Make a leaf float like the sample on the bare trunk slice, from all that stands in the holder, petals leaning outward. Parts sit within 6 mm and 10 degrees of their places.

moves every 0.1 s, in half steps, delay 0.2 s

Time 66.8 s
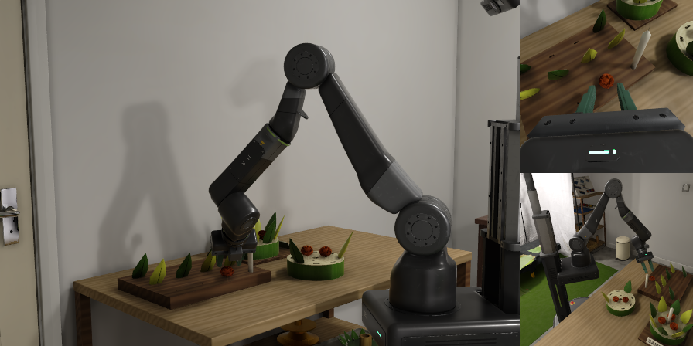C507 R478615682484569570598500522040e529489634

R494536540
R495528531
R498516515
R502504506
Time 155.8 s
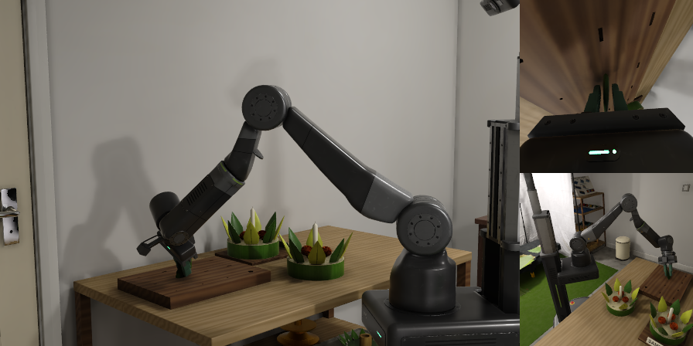C507 R449622690509580559437459565021e505512632

hold
R502498499500500500488
hold
hold
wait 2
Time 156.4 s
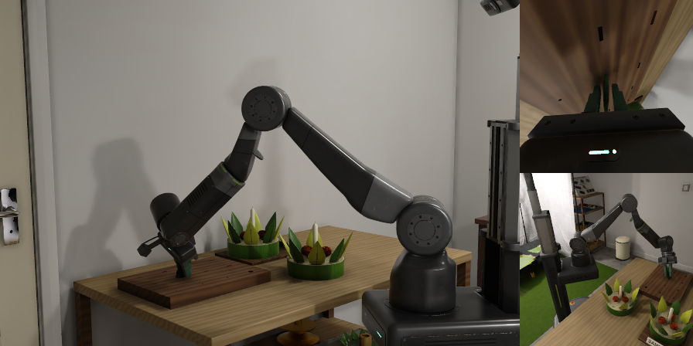C507 R449623690509580559437459565021e505512632

hold
R501498497
hold
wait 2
R502490499
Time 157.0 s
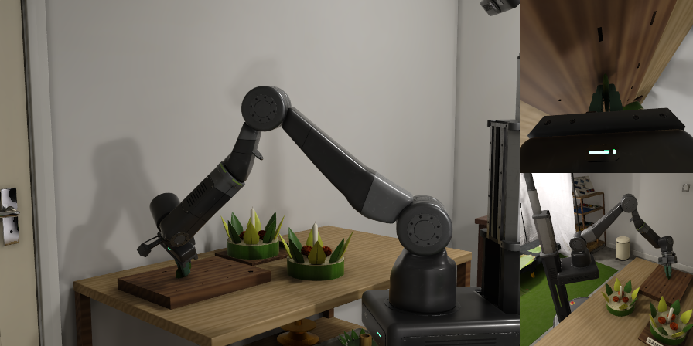C507 R449623690509580559437459565010e505512632

R502480499
R504458499
R506440500
R516424505499502504500
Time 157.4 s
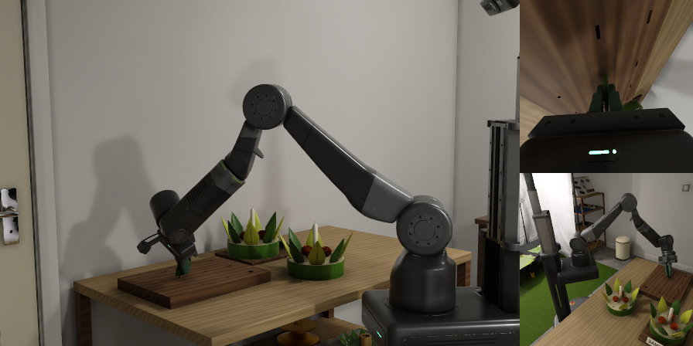C507 R449620690509580559437459565009e505511632

R529418514
R543426522503494503500
R550442526504484501500
R555454529506474498500
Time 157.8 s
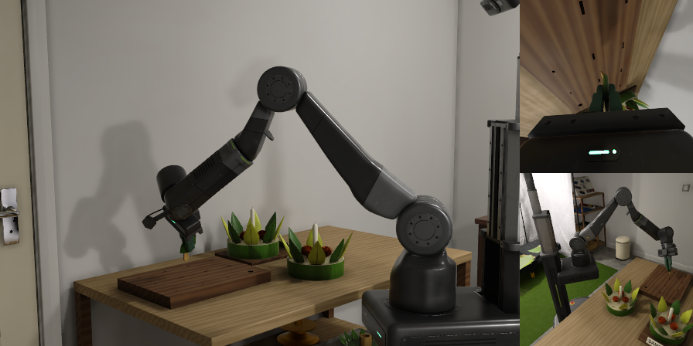C507 R453604692507580559438457565009e514502632

R555462529505466496500
R560464531505462494500
R568464535505460494500
R580464540505462496500
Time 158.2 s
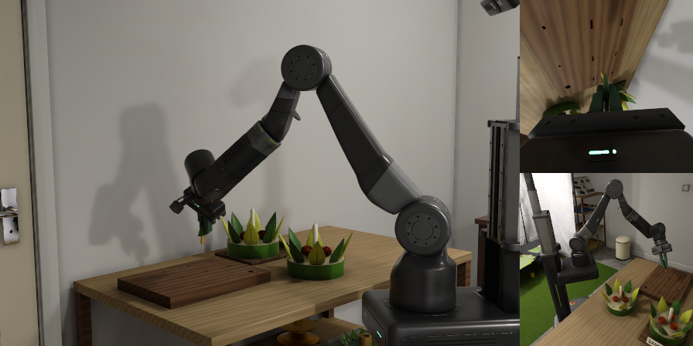C507 R464595699496578562425456549009e527490633

R587466544505464496500
R592468545505466496500
R596470545505468496500
R598474545505472496500
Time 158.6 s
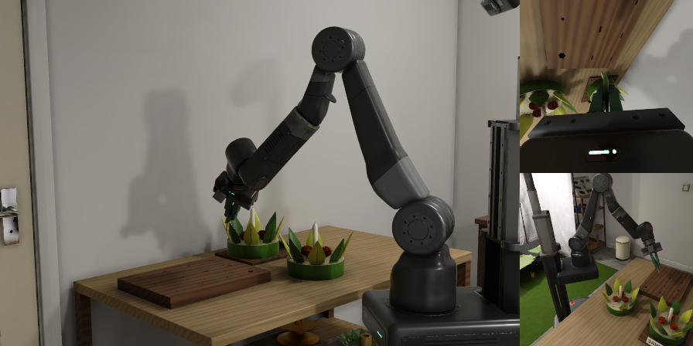C507 R481588708481576562413458525009e545480637

R598478547505476496500
R598482547505478494500
R598486547505478494500
R599492549505478494500
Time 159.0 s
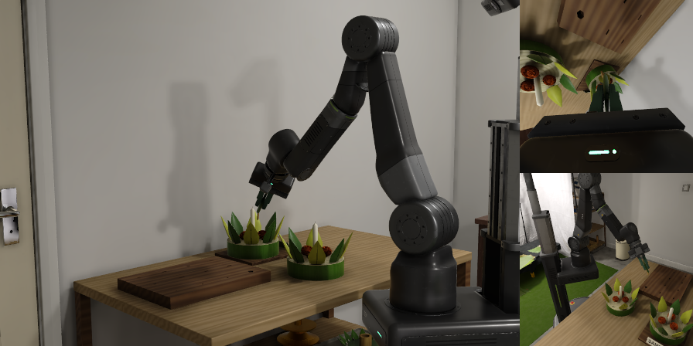C507 R502583718470575559409460505009e563474638

R601498548502478493500
R598506547502476493500
R596514545500474492500
R590524541498470492500
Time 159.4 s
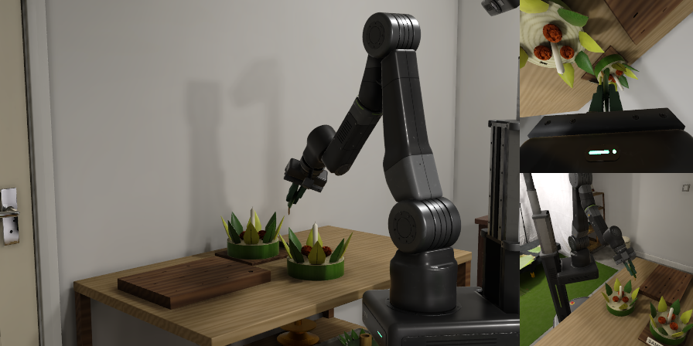C507 R524581728464575555407464488009e575472640

R585534536496466493500
R570542528494464494500
R557548520492462494500
R541550510491462497500
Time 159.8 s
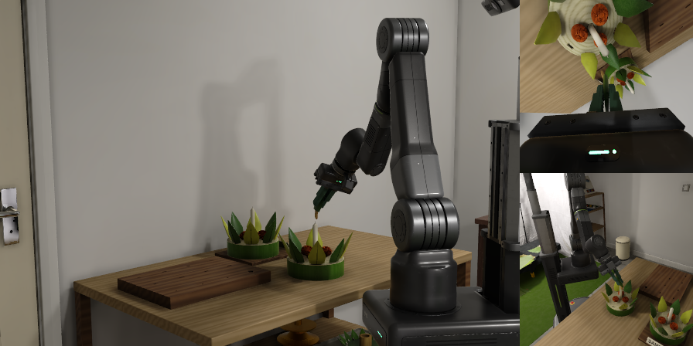C507 R543587736455578544411468466009e583474650

R529552506489464499500
R517554501489466499500
R510554497490468501500
R503548495494478502500
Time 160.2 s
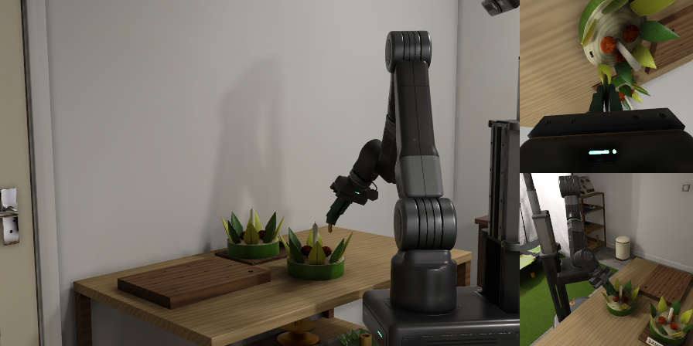C507 R551599739447581524423466446009e590480665

R501540496498490501500
R499528496499496498500
R499518498
R497508499500500500500
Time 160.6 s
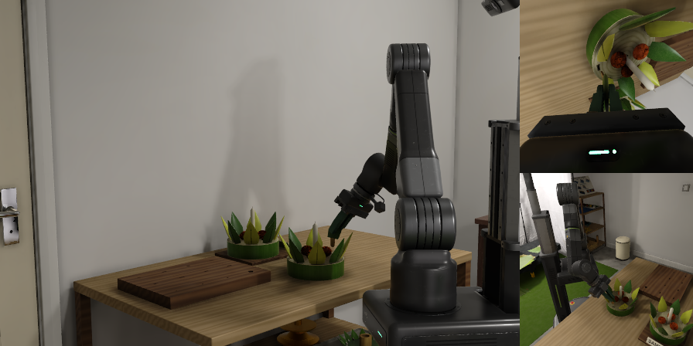C507 R552609738444582513432463437009e592487676

hold
hold
hold
hold
hold
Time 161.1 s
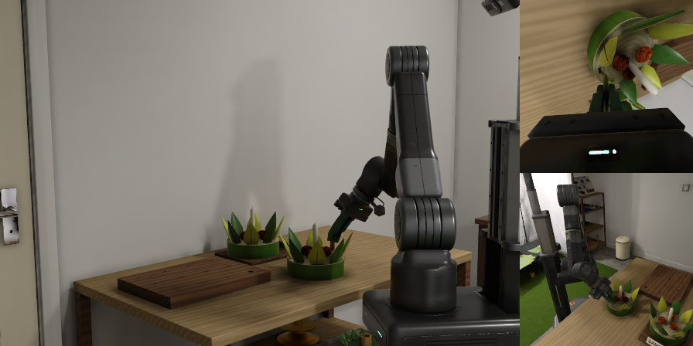C507 R552610738444582513432463437009e592488678

R497500499
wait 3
R497502499
R494506500
R494508500
R496508499
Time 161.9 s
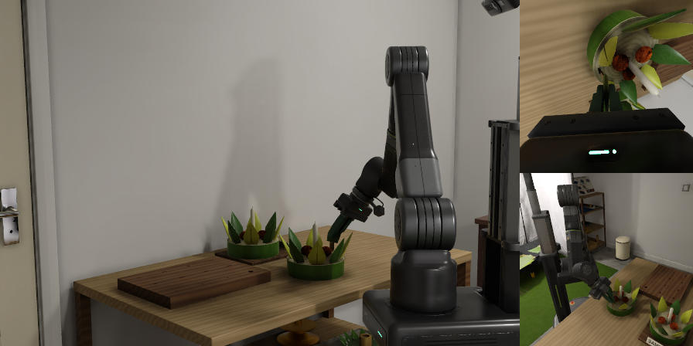C507 R552611739444582513432463437009e592488679

R499508498
R499506498
R499506498
R499506498
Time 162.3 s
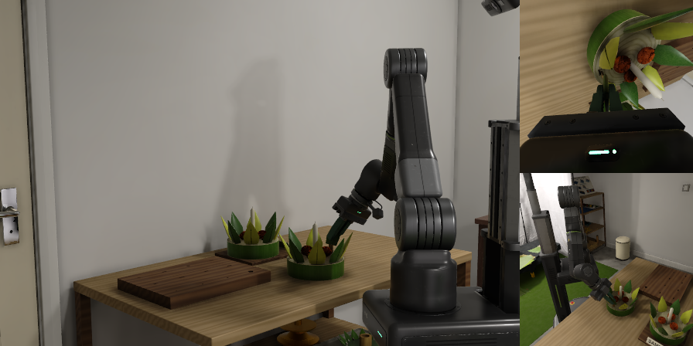C507 R551613739444582513432463437009e591490680

R499508498
R499510498
R497510499
R497510499
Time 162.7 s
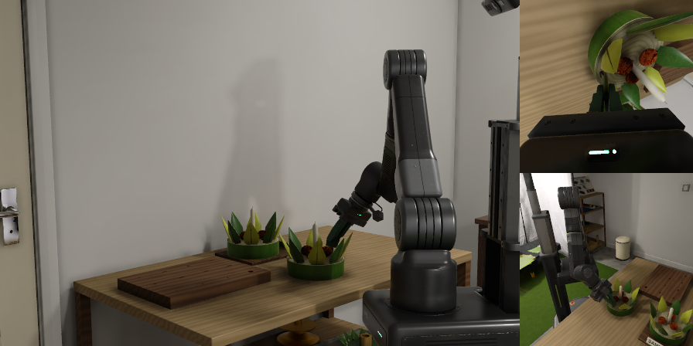C507 R551615739444582513432463437009e591490681

R499510498
R499510498
R499510498
R499510498
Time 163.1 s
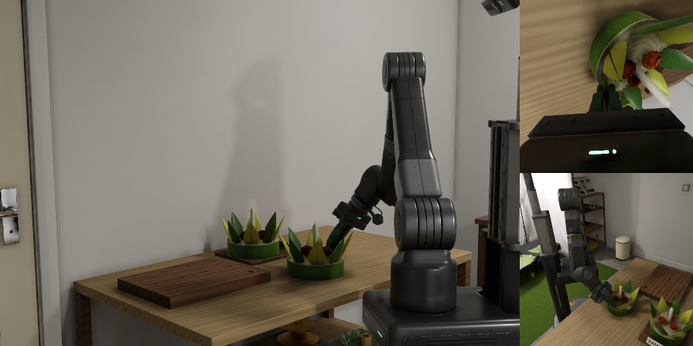C507 R551617739444582513432463437009e591492683

R499508498
hold
hold
R499500496500500500512
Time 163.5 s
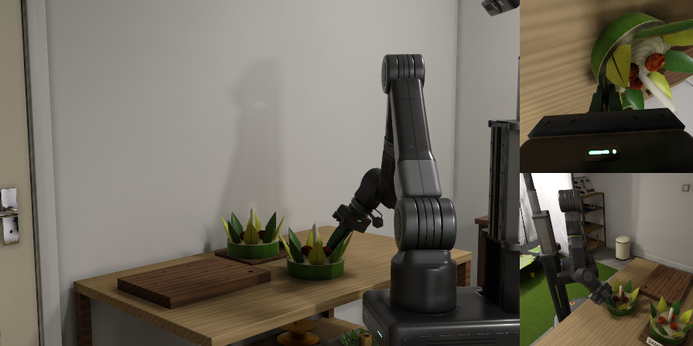C507 R551619739444582513432463437009e591493685

hold
hold
hold
hold
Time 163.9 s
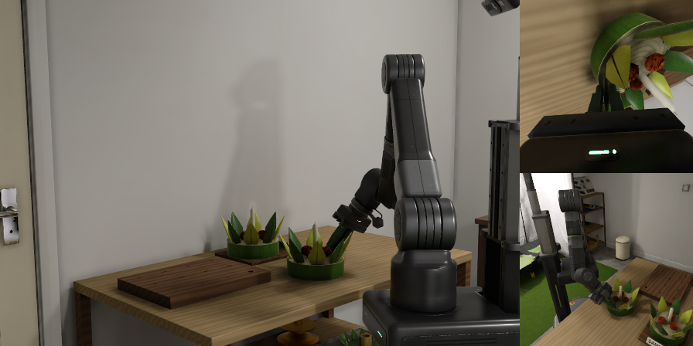C507 R551619739444582513432463437021e591493685

R506490498
R513476496500500500507
R527452494502500499500
R541430489504502499530
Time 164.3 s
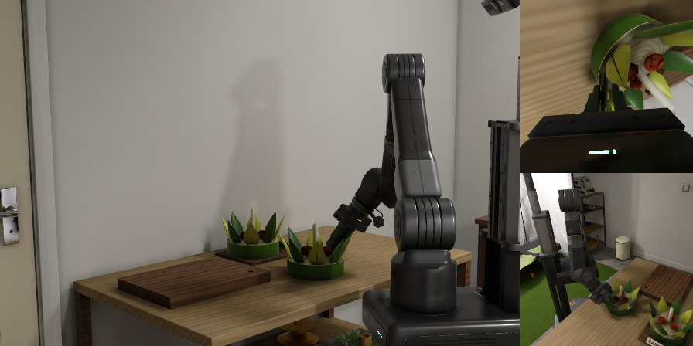C507 R552618739444582513432463437028e591493684

R544412480506504500500
R542404472510506499521
R538406461514508498500
R538414446514510498500
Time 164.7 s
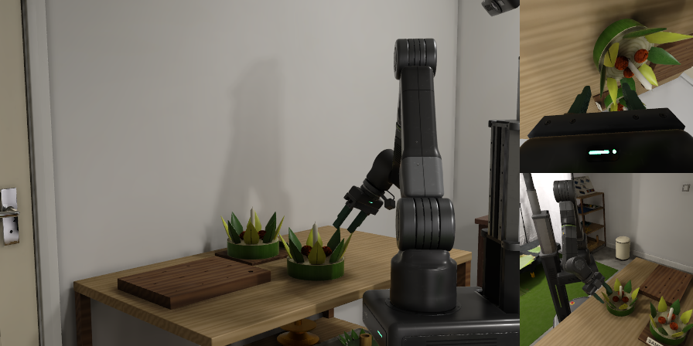C507 R560602736445581517430466437067e596484672

R540430433510514499500
R544448426506516498500
R537468436504514499500
R525486454500512500500
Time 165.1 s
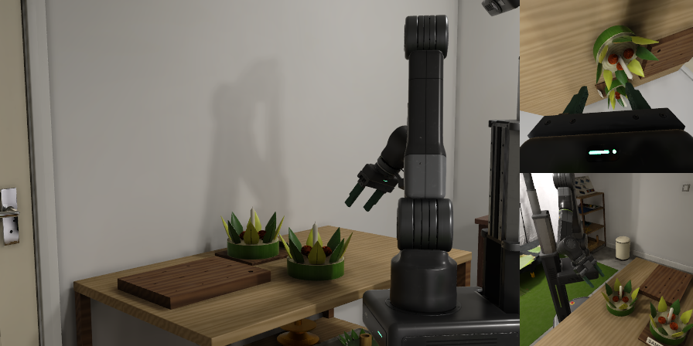C507 R569585723448580529424472441070e596473647

R513496475
hold
R499500498
hold
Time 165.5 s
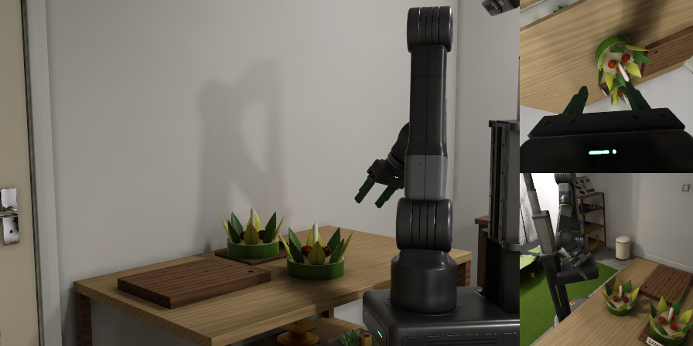C507 R574582715450580533420473446070e595470633

hold
hold
hold
hold
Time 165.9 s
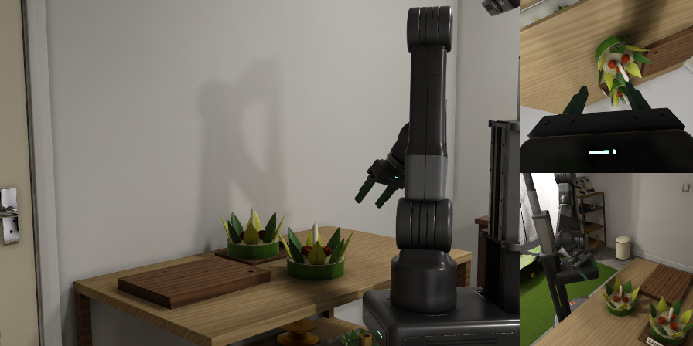C507 R574582715450580533420473446070e595470633

hold
hold
hold
hold
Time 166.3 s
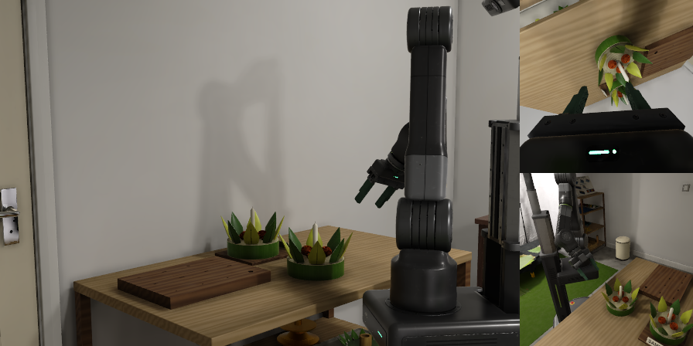C507 R574582715450580533420473446070e595470633

done
